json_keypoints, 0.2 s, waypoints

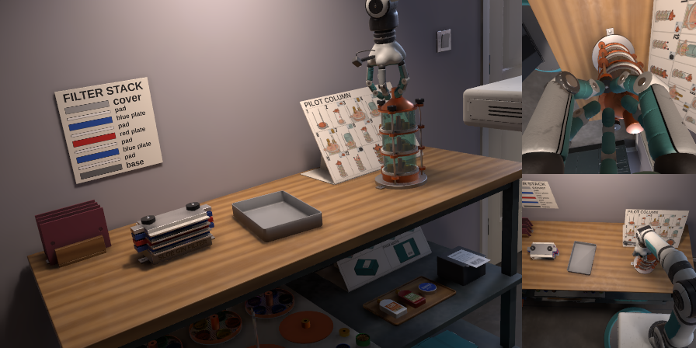R 513 79 291, 7 -13 -99, 46 -88 14, 30, tips 0 -22 145, 19 -12 145, 17 16 146, -14 19 146, -22 -2 144. Base. Camera -537 1117 515, 84 -46 -28, -51 -85 -12
{"arm": {"points": [504.9, 94.4, 410.2, 501.7, 101.3, 287.8, 524.9, 57.2, 295.1], "thumb": [0.0, -22.4, 144.7], "index": [19.5, -11.7, 144.9], "middle": [17.3, 15.9, 145.8], "ring": [-14.5, 18.6, 145.9], "little": [-21.6, -2.1, 144.2]}, "base": [0.0, 0.0, 0.000]}

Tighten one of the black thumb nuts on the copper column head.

{"arm": {"points": [518.1, 86.8, 430.1, 503.8, 91.9, 308.1, 541.7, 54.5, 313.9], "thumb": [0.0, -23.7, 145.6], "index": [23.4, -9.0, 146.4], "middle": [15.8, 19.5, 146.3], "ring": [-15.2, 20.1, 146.7], "little": [-23.8, -6.4, 146.2]}, "base": [-0.1, 0.0, 0.000]}
